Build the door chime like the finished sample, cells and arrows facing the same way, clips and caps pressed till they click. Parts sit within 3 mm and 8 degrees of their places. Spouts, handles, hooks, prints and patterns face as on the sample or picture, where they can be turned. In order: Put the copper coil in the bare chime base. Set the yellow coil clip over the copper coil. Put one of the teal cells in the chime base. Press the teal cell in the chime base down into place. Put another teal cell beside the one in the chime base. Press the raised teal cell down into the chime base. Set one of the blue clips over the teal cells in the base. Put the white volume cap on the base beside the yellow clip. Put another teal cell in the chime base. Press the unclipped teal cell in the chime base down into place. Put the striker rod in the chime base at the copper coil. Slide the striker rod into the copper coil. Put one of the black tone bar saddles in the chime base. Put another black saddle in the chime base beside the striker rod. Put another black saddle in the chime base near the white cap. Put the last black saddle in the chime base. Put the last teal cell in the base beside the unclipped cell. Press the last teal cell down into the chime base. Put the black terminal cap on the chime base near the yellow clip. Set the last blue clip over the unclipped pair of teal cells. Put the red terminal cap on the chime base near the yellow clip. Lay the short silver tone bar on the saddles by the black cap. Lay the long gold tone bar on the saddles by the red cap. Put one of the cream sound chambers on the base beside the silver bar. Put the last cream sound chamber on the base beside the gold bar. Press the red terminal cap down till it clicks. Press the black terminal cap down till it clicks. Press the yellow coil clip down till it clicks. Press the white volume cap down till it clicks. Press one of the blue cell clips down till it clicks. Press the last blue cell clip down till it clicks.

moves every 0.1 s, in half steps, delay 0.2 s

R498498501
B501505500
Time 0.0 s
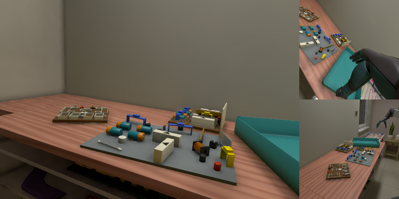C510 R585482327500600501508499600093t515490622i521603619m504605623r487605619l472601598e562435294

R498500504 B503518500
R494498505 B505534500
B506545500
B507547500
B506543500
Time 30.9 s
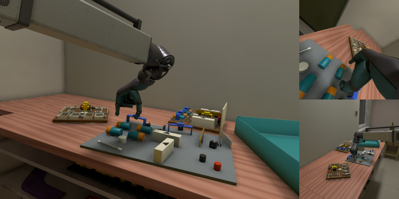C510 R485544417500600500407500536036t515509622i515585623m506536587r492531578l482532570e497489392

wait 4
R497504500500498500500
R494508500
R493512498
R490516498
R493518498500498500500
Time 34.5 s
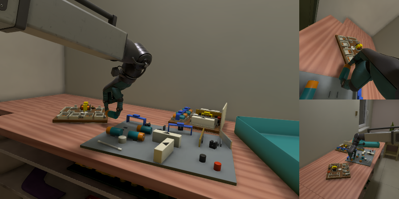C510 R468543426500600499428501569023t515515622i515575623m507531574r492528567l483530558e476488390

R427502547503558500500t501518497m500501498r500500497
R449506533504542499500m500501498
R473510518502522499500t501517497
R490510506
R498506501
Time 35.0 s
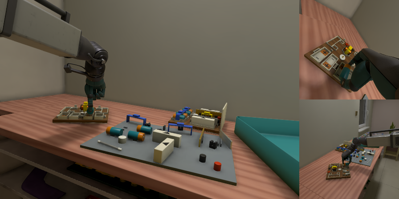C510 R446544439500600500479500598023t515515622i514576623m507532570r492528564l483531557e446488390

hold
hold
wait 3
R500502503t500516497i503482498
R501502504
R501502504
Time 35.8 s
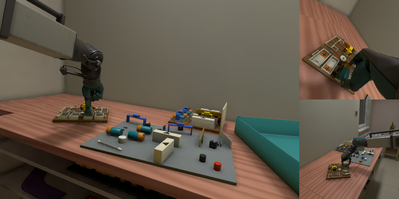C510 R445546439500600500482500598024t515516622i514576623m507533570r492528564l483531557e444489391

R503504503
R501508502
R501512502
R500512500
R500512500500498500500t501515497i501483497
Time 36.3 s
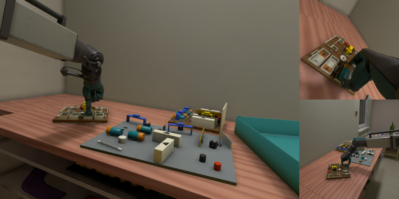C510 R445547440500600500482500598023t514516622i516576623m507533570r492528564l483531557e444490391

R500512500
R501510502500500500500
R501508502
hold
hold
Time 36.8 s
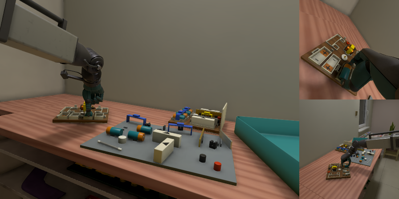C510 R445549440500600500481500598024t514515622i515575623m507533570r492528564l483531557e444492392

hold
R500504500t501508499i501491499r500500499
Rt500499500i500499500r500500501
R500502500i500501500r499500500
R500500500t500499500r500500499
Rt500499500r500500499
Rt500499500i500501500
Rt500496500i500503500
Ri500504500
R502494499t500499500m500500503r500500502l500500502
R500488500i500502500m500502508r499501506l499501505
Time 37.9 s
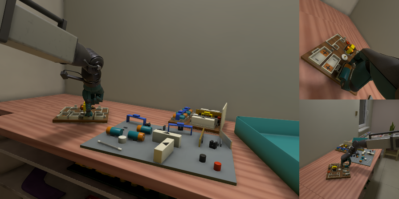C510 R445549440500600500481500598028t514513622i515578623m507533570r492528564l483531557e444492391

R501482502t501502500m500502509l500500505
R501478502i500501500m499502509r499502509l500501509
R502480496m499502508l500501505
R502488490m500501506r500502506l500501504
R505496478m500501504l500501502
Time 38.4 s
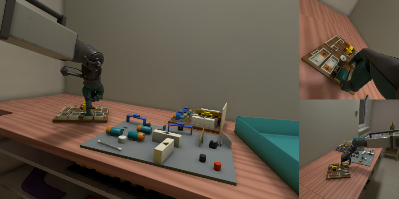C510 R445546440500600500481500598032t515511622i515582623m507534579r492529572l482531563e444489391

R505500466m500501503l500500504
R506502464
R505504469
R503510482
R502516493
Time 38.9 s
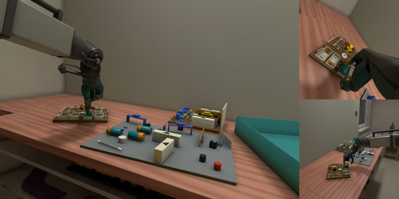C510 R446544433500600500481500598033t515512622i515583623m506536586r492531578l482532569e444488385

R502518499
R501518502
R501524502
R501528502
R501532502
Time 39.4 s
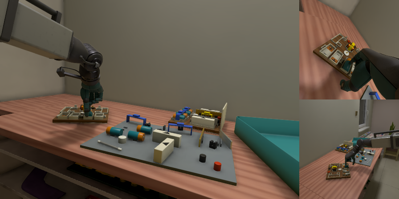C510 R446546430500600501481499598033t515512622i515583623m506536587r492531578l482532570e445490382

Ri501500500
R503528503
R501522504
R501512504
R501500502
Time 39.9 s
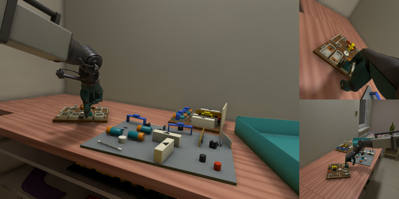C510 R446547430499600504482496598033t515512622i515583623m506536587r492531578l482532570e445492381

R501494502
R500488500
hold
R500496500
hold
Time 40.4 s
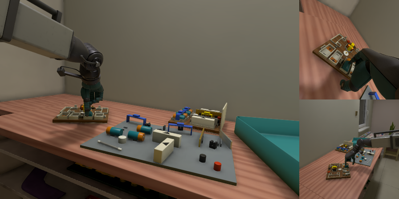C510 R447545430500600501481499598033t515512622i516583623m506536587r492531578l482532570e445489382

R500500503
hold
hold
R504500499500498500500t500498500i499502500
R510498494500494500500
R530498480500482500500i500502500
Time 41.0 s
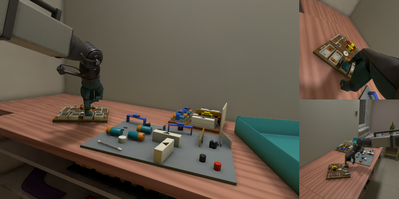C510 R447545430500600500481500598033t515512622i516583623m506536587r492531578l482532570e445488382

R555500463500468500500
R581500447500456500500
R596500434498446501500
R602500428498440501500
R606502427498438501500
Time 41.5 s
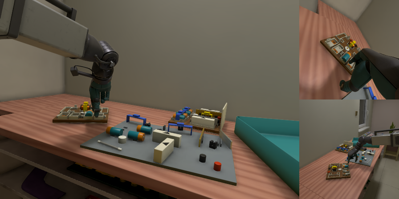C510 R458544422501600500460500592036t515510622i515586623m506536587r492531578l482532570e459488378

R605502429498440501500
R605500429497442500500
R594500435497446500500
R581500447497454500500
R552500466497468500500
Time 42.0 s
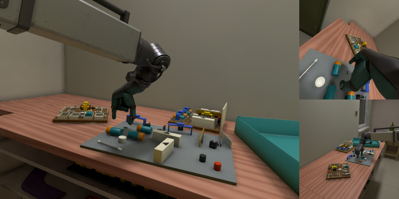C510 R483544405500600501421499561036t515510622i515586623m506536587r492531578l482532570e493489373

R525500484497484500500
R509502495497494500500
hold
hold
hold
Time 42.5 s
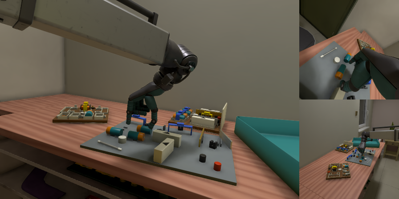C510 R498544395500600501406499535036t515510622i515586623m506536587r492531578l482532570e507489372

hold
hold
R498500501
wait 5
R494508500
R492516499
R492520499
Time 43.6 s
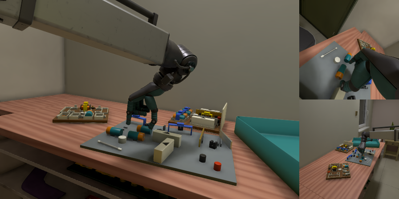C510 R498545395500600500406500535036t515510622i515586623m506536587r492531578l482532570e507489372

R493522501
R496522501
R498518501
R500514500
R500510500499500498500
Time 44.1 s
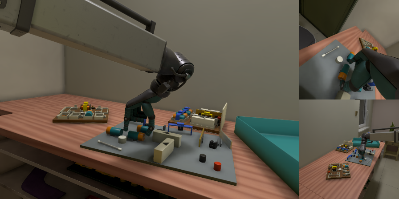C510 R496550394500600500406500535036t515510622i515586623m506536587r492531578l482532570e506494372

hold
hold
R498500501
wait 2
Rt500502500i499498500
Rt500505500i499494500
Rt500509500i500491500
Rt500509500i500494500
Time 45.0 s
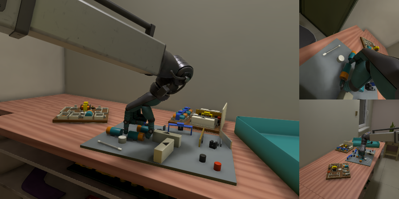C510 R496552394500600500406501535034t515511622i515584623m506536587r492531578l482532570e505496372

Rt500507500i500494500
Rt501499499i501494500m500500499r500500499
Rt501504499i501488500m500499496r500499496l501500497
Rt501510498i502483499m500498496l502499496
Rt501513498i501487499m500498496r500499496
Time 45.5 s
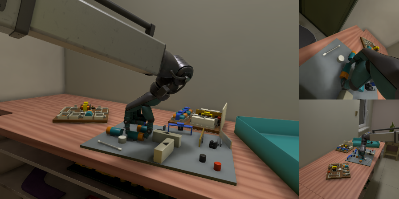C510 R496552394501600500406501535026t515516622i515579623m506536587r492531578l482532570e505495372

R500494503t501520496i501482497m500498496r500499496l501499496
R500484503m500498496r500499496l501499496
R495468507500504500500m500499496r500499496l501499496
R486458515500510500500t501518497m500499496r500499496l501500496
R467466536500522500500i503482498m500499496r500499496
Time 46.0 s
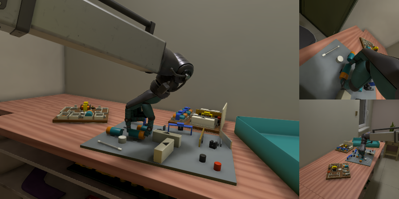C510 R496549394501600500406501535024t515515622i514575623m507533579r492530572l483530563e505494372

R449482560500536500500m500499496r500499496l500500498
R433494578500548500500t501518496m500499496r500499496l500500498
R422498590500556500500
R419500596502558499500m500500497r500500497l500501499
R417502597503560500500
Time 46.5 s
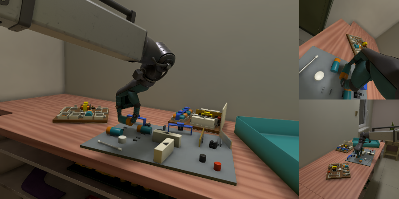C510 R484543408500600499421501562023t515515622i515575623m507532573r492528567l483530558e494488376

R417502594503560500500
R421500592502558499500m500501498r500501497
R428500585503552497500
R441500572504544499500
R461500547503530500500
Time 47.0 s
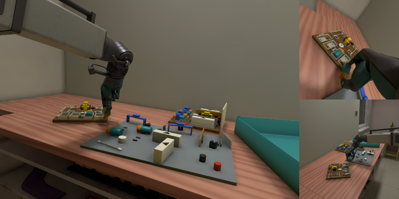C510 R462543433500600498464501593024t515515622i515575623m507532570r492529564l483531557e466488387

R478500524502516499500
R492500509
hold
hold
hold
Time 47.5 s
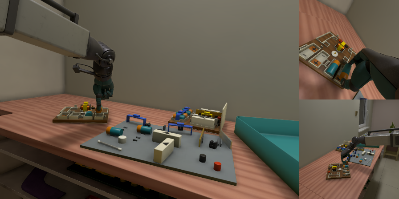C510 R455543442500600500482500598024t515515622i515575623m507533570r492529564l483531557e452488393

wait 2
R500504503
R501508504
R501512504
R501516502
R501516502
R501514502
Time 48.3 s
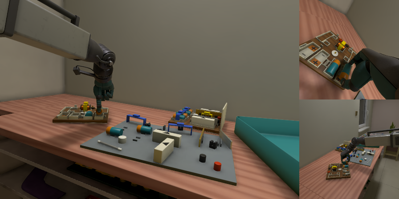C510 R455545442500600500482500598024t515515622i515575623m507533570r492529564l483531557e452489394

R498512501
R498512501
R500510500
R501510502
R501508502498500501500
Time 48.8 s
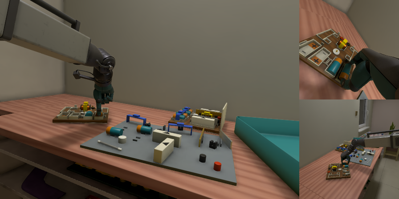C510 R455549442501600500482500598024t515515622i515575623m507533570r492529564l483531557e452492394

hold
Rt502518497
hold
Rt502513498i501487498
Rt500505500i500496500r500500499
Rt500499500i500501500r500500501l500500501
R500504500r499500500l500500499
R500502500t500499500r500500499l500500499
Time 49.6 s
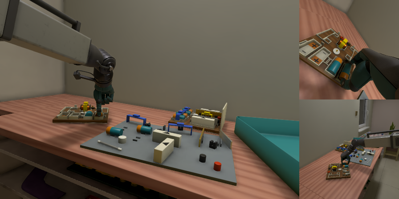C510 R455549442500600500482500598025t515514622i515576623m507533570r492529564l483531557e453493394

Rt500499500i501500500r500500499l501500500
R500500500t500497500i500502500l500500501
Rt500493499i500507499m500500504r500500503l500499504
Rt500495500i500508499m500501507r500499506l500500504
R500494500t500499500i500504500m500502509r499501509l500500506
R500488500t500502500m500502509l500501509
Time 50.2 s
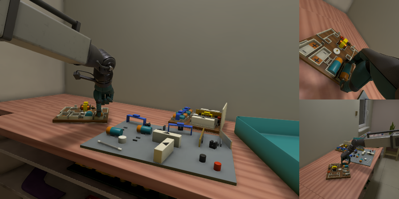C510 R455549442500600500482500598034t515508622i515582623m507533572r492529566l482530558e453493394

R500482500t500503500i499498500m500503508r499503507l500501509
R500478500t500503500m499502507
R502482496t500503500i500499500r500501503
R503490492l500501502
R506496479m500500501l500501502
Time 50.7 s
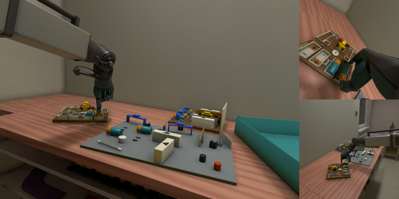C510 R455545441500600500482500598034t515511622i515583623m506536585r491531577l482531569e453489393

R505498466
R506500464
R505504469
R504510480
R502516490
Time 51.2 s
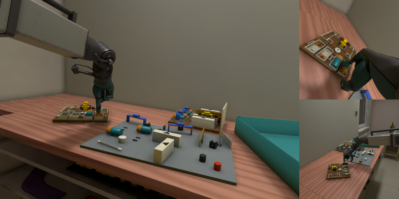C510 R456544434500600500482500598032t515512622i515583623m506536586r491531578l482532570e453488387

R502518499
R500520500
R501524502
R501530502i500498500
R503532503
